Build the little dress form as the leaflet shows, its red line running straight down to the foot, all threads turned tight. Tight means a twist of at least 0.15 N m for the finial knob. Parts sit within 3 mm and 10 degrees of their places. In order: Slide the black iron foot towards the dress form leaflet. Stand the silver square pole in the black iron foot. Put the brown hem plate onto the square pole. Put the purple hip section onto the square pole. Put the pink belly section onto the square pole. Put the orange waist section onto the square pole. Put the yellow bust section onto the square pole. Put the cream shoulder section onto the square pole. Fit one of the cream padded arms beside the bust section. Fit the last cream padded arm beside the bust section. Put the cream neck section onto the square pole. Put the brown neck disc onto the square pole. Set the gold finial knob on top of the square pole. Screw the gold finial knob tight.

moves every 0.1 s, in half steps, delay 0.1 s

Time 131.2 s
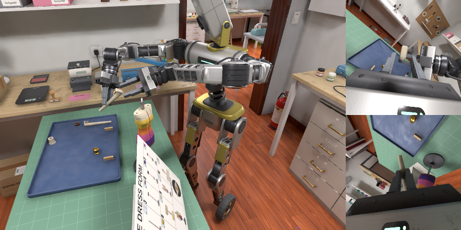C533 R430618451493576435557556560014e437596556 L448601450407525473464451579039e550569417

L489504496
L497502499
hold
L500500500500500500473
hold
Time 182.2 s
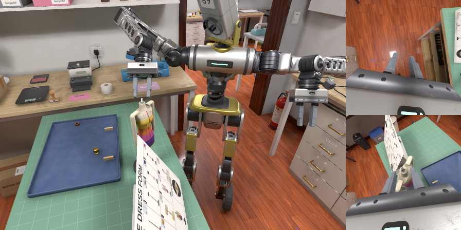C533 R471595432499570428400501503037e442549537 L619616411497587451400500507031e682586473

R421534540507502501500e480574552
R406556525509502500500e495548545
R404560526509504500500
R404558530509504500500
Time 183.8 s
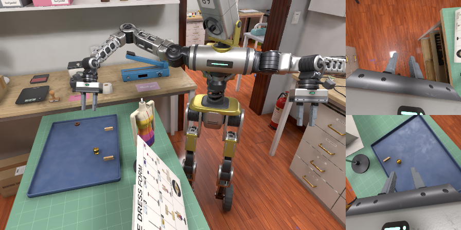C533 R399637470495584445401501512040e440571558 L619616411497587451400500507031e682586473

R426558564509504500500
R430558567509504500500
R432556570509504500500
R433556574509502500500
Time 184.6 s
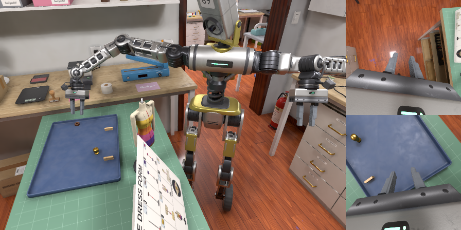C533 R369663501493590457401500516040e433585548 L619616411497587451400500507031e682586473

R478520528503500501500
R491508513
R497502504
hold
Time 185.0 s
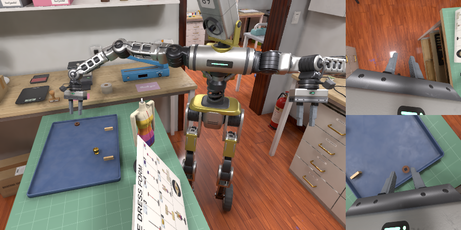C533 R365667506493590458401500516040e432587545 L619616411497587451400500507031e682586473

hold
hold
R496522497502504499500
R495546494502508499496
R494558492500508500500
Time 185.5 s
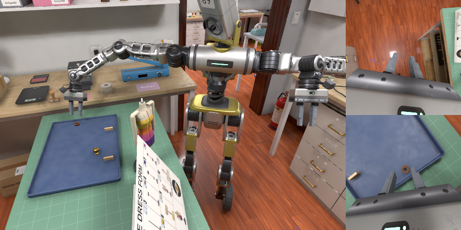C533 R364672505492591459402500519039e431589542 L619616411497587451400500507031e682586473

R493556495500508500500
R495546494500506500500
R496532495
R499516498
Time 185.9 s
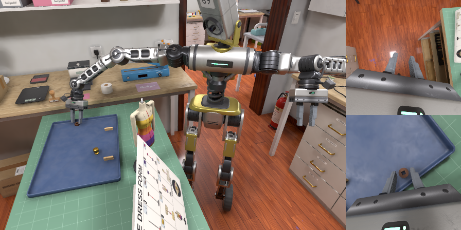C533 R363682504490591459403500523036e430595535 L619616411497587451400500507031e682586473

R500506500
hold
hold
R500498500500500500488
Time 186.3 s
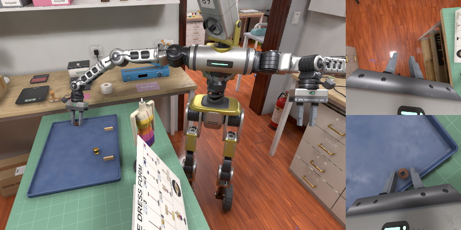C533 R363682504490591459403500523036e430596534 L619616411497587451400500507031e682586473

hold
R500500500
hold
R500500500500500500496
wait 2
R500476500
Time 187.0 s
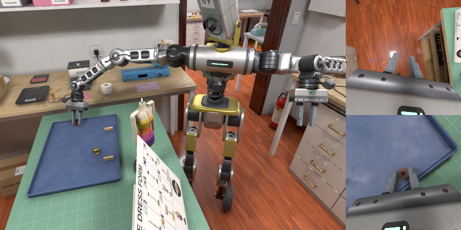C533 R363682504490591459403500523027e430596534 L619616411497587451400500507031e682586473

R502450499
R513424496500498500500
R530414488499494498500
R550414480500490500500e527456576
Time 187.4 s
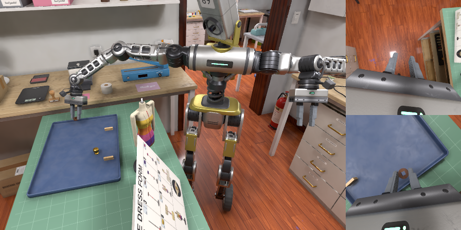C533 R366668503491591459402500522027e433587546 L619616411497587451400500507031e682586473

R570424471500486500500e533454569
R581430466500484500500e530454554
R587434465502484499500e530456543
R587436463499484498500
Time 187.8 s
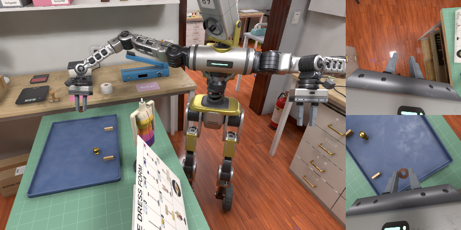C533 R382651496495591459401499511027e440576559 L619616411497587451400500507031e682586473

R586438461499482498500
R587438459501482497500
R586438457501482497500
R585440455499480498500
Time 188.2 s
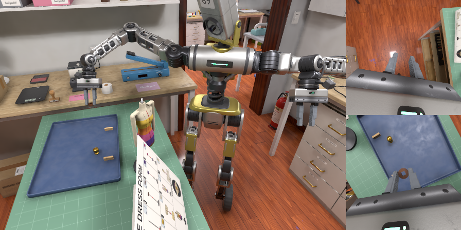C533 R401637487500591459400500498027e445569564 L619616411497587451400500506031e682586473

R584440453499480498500
R583440451499480498500
R581442448500480500500
R581442446500480500500e489504485
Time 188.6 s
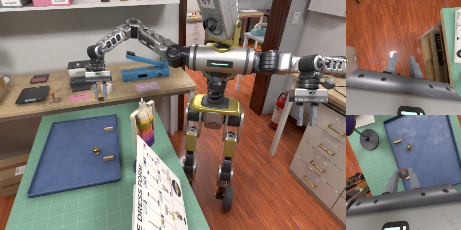C533 R419624477506591459401499483027e447565564 L619616411497587451400500506031e682586473

R580444444499478498500
R578446441499478498500
R577446439499478498500
R577448434500478500500
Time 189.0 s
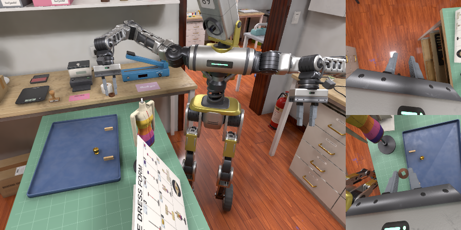C533 R436612464513591461405500468027e441568557 L619616411497587451400500506031e682586473

R573452434500476500500
R556462446499482498500
R537474462499488498500e460588417
R528480471499490498500e467618398
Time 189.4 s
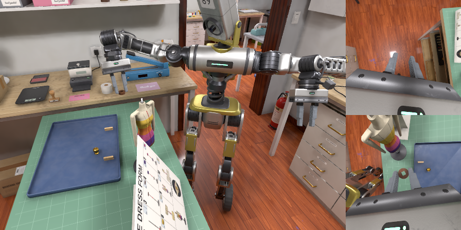C533 R449604453519591463411500455027e431582540 L619616411497587451400500507031e682586472

R526480470497490499500e482616384
R532480465500488500500e498580379
R547472449501484502500e510542367
R561464433501478502500e516506375
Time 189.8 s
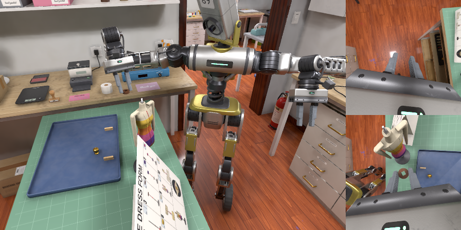C533 R456599445522591465415500447027e430600513 L619616411497587451400500506031e682586473

R561464429500476500500e518472398
R553468435500478500500e514460431
R537476451497486499500e511462457
R523484469497492499500e506476480
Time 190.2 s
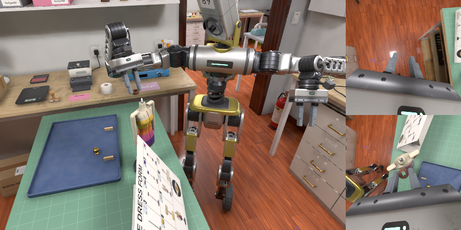C533 R467592431527591469424500435027e433593496 L619616411497587451400500506031e682587472

R509494487
R503500496500498500500
hold
R500500500
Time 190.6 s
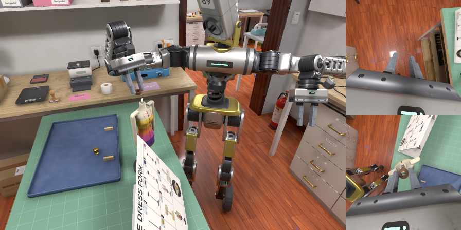C533 R469591430528591469425500433027e434591495 L619616411497587451400500507031e682587472

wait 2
R512502488e503492492
R525504477e502488490
R521512483e500490496
R508520494e495498509
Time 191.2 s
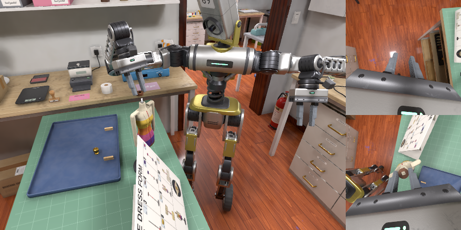C533 R472592427527591469426500433027e434590493 L619616411497587451400500507031e682586473

R500524500e493502517
R500524500e492502520
R500524500
R500520500
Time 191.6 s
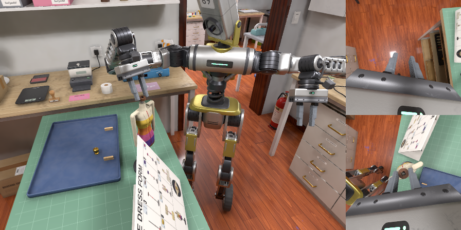C533 R472597426528591469425500433027e433590497 L619616411497587451400500507031e682586473

R500512500
hold
hold
R500500500500500500514
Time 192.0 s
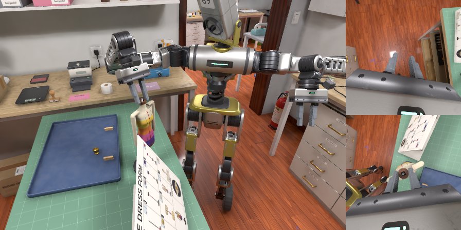C533 R472599426528591469425500433027e433591497 L619616411497587451400500507031e682586473

hold
hold
hold
hold
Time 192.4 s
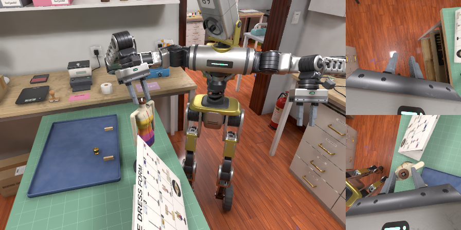C533 R472600426528591469425500433041e433591497 L619616411497587451400500507031e682586473

hold
hold
hold
R493474508
R482450518
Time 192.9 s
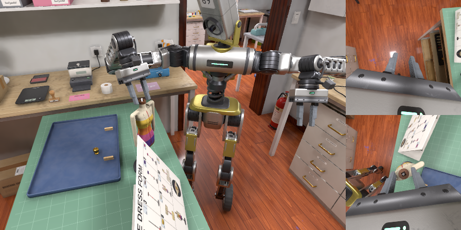C533 R472599427528591470425500433041e433590497 L619616411497587451400500507031e682586473

R465442534
R447454547497502499500e486476553
R437502544494508496500e479494581
R434556529491514495503e479520601
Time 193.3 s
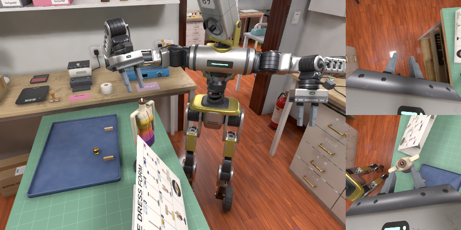C533 R465589433528591468425500434041e431586502 L619616411497587451400500506031e682587473

R435586518491518495500e487520608
R434590516488518494500
R437588517488516494500
R435586518489516496500
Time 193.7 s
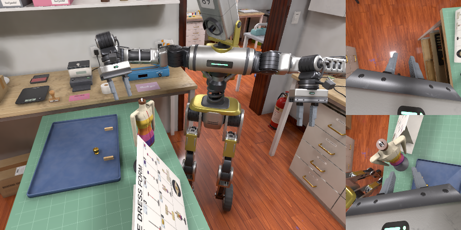C533 R449607438527586457417498445044e429589530 L619616411497587451400500507031e682587473

R435586518491518495500
R437588517490518494500
R434588516488518494500
R434586516489518496503
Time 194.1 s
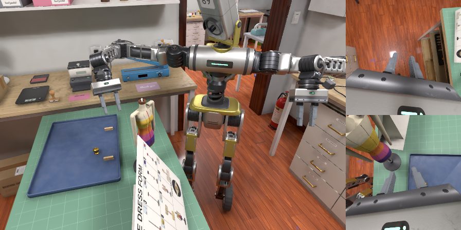C533 R435626442524582448410498456044e432585543 L619616411497587451400500507031e682586473

R434586516489518496500
R434588516488516494500
R433588518488516494500
R435586518489518496500
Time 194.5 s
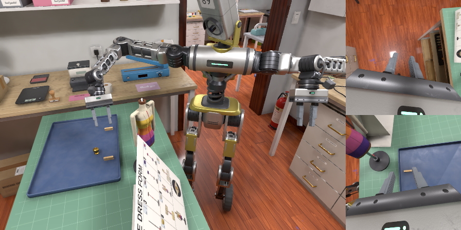C533 R421645446520576438405499468047e433585545 L619616411497587451400500507031e682586473

R442578514490516498500
R451566513492514497500
R465548510495510498500
R478530506497506499500
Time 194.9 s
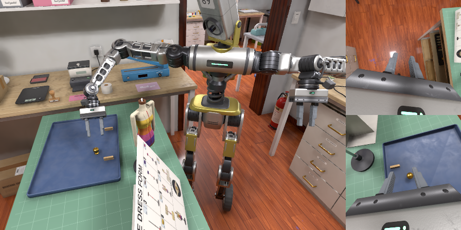C533 R409661449515571431402500479047e431588542 L619616411497587451400500507031e682586473

R490514503
hold
hold
hold
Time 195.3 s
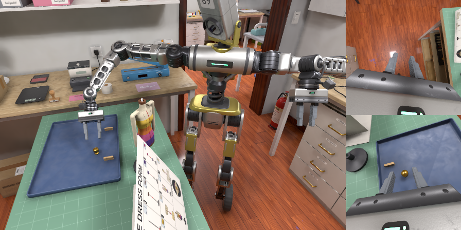C533 R407664450514571431402500480047e431589541 L619616411497587451400500507031e682586473

hold
R503520492
R505544487
R505556482499500498500
R505552482
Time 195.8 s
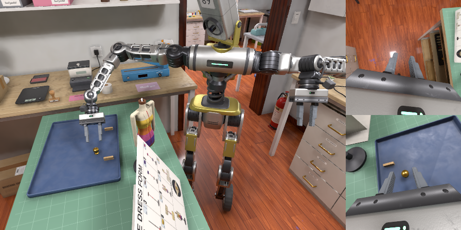C533 R407670448514571431402500480047e430592537 L619616411497587451400500507031e682586473

R505542487
R503532492
R500516496
hold
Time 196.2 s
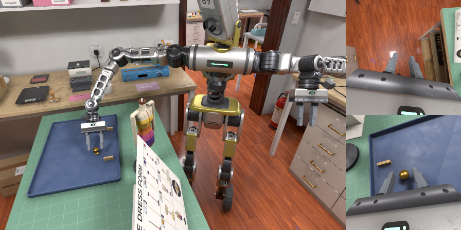C533 R408678445514570430402500480047e430595532 L619616411497587451400500507031e682586473

R500500500
R500500500500500500472
hold
hold
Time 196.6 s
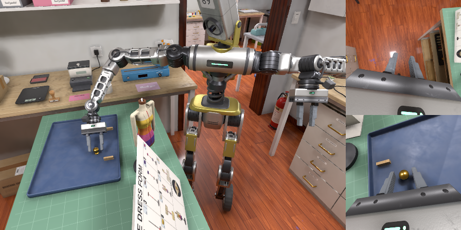C533 R408678445514570430402500480030e430595532 L619616411497587451400500507031e682586473

hold
hold
R500500500500500500492
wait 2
R500476500
R502450499
R508426498500498500500
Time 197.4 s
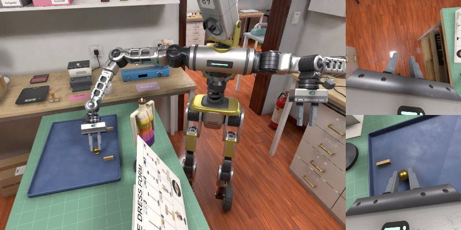C533 R408675445514570430402500481025e430593535 L619616411497587451400500507031e682586473

R519412498500496500500
R535406494500494500500
R553410490500492500500
R563412488499492498500
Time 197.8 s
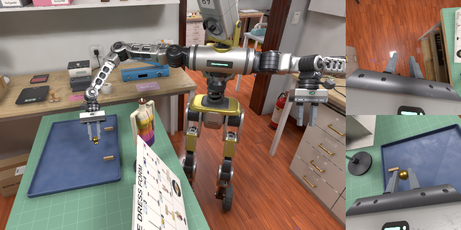C533 R412659444516571431402500478025e431588541 L619616411497587451400500506031e682586473

R565414487499490498500e508488525
R566416486500490500500e507496519
R567416488500490500500
R567416488499490498500
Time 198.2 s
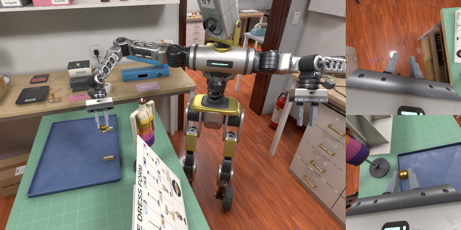C533 R428638441521571432404500470025e433585548 L619616411497587451400500507031e682586473

R567414488499490498500
R567416488499490498500
R567416488499490498500
R566416486500490500500
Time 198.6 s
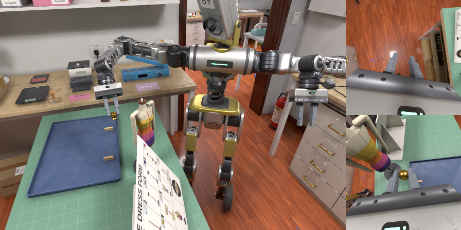C533 R441622439525570434407500464025e433584548 L619616411497587451400500506031e682586473

R567416488500490500500
R566416489499490498500
R564416490499490498500
R558424488500490500500
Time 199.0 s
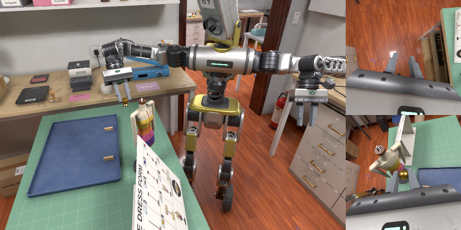C533 R455603437530570436409500458025e431586541 L619616411497587451400500506031e682586473

R550438489500492500500
R534456493
R521472497499496498500
R511486499
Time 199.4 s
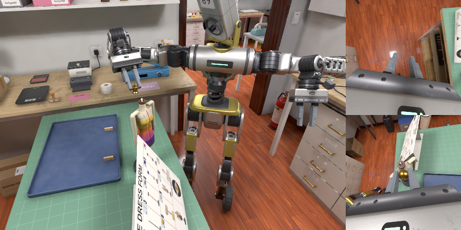C533 R466589435534570437412500453025e429588527 L619616411497587451400500507031e682586473

hold
hold
hold
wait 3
R509500482
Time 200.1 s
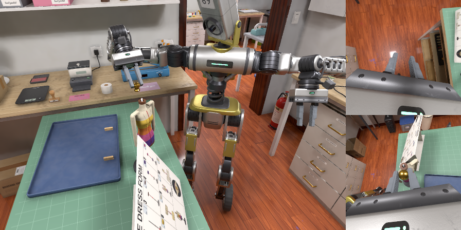C533 R467588435535570438412501452025e429588527 L619616411497587451400500507031e682586473

R519500465499500503500e501500455
R524500457e502500448
R521502461e503502454
R513508476e504502476
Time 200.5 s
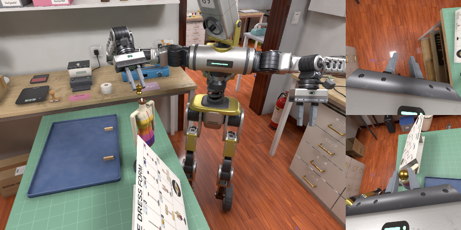C533 R471588427534570438412500452025e429589516 L619616411497587451400500507031e682586473

R505512491
R499508498
R500504500
hold
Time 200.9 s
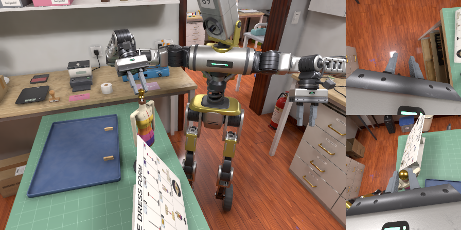C533 R472590425534570437412500452025e429589516 L619616411497587451400500507031e682586473

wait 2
R500502500
hold
R500504500
hold
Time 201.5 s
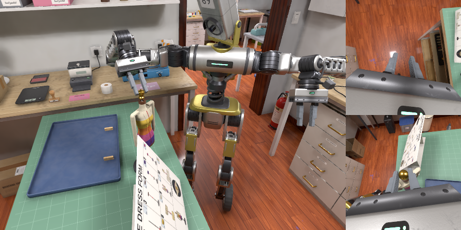C533 R472590425534570437412500452025e429589516 L619616411497587451400500507031e682586473

R500502500
R500502500
R500504500
R500504500
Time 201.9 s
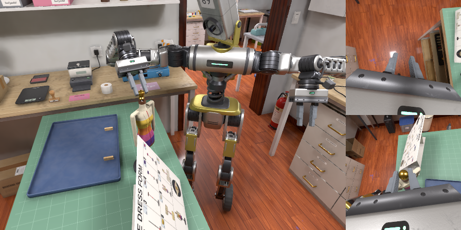C533 R472591425534570437412500452025e429589517 L619616411497587451400500507031e682586473

R500504500
R500504500
R500506500
R500506500
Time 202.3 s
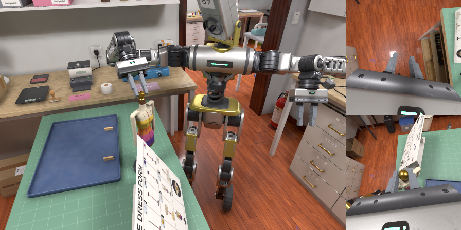C533 R472592425534570437412500452025e429589517 L619616411497587451400500507031e682586473

hold
hold
R500500500
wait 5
R500500500500500500510
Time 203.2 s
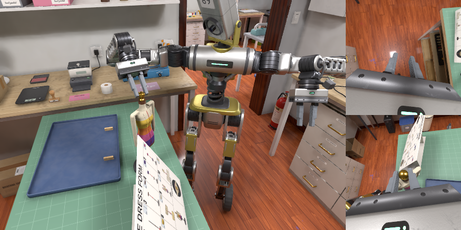C533 R472592425534570437412500452025e429589517 L619616411497587451400500507031e682586473

R500500500500500500509
hold
hold
R500500500504500503500
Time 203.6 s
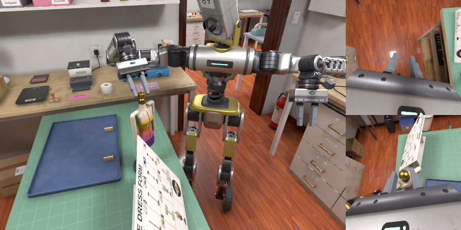C533 R472592425534570437412500452034e429589517 L619616411497587451400500507031e682586473

R500502500510500506500
R500504500518500509500
R500504500526500512500
R498504501529500515500
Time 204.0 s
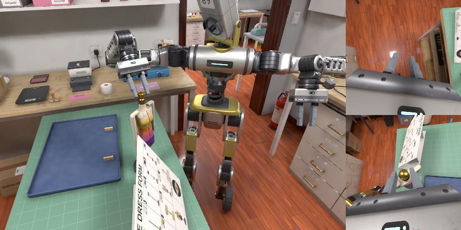C533 R472593425529579447412500452034e430588509 L619616411497587451400500506031e682586473

R498504501530500517500
R499502503531500518500
R499502503533500518500
R499502503533500518500
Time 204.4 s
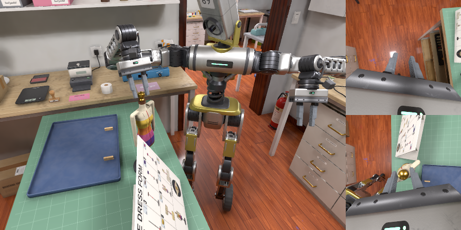C533 R472594426518593467412500452034e434584496 L619616411497587451400500506031e682586473

R499502503531500518500e524464453
R499500503530500517500e524458462
R500498504530500517500e526456466
R499500503525500515500e523460474
